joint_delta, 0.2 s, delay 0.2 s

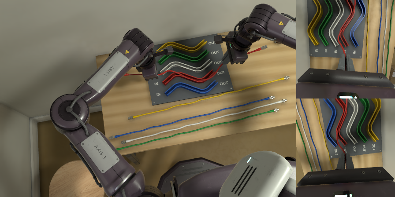R joints 100 36 -104 85 -73 16 -127, 549 -149 122, 1 20 -98, 100 -5 0, 4. L joints 103 34 -108 86 -70 18 -128, 545 132 122, 0 -21 -98, -100 3 0, 4. Torso joints 677. Base. Camera 110 169 1112, 32 1 -95, -16 -98 -6

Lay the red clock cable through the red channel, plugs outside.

R527413424398534563428496 L491519517581498454614496 B500500500
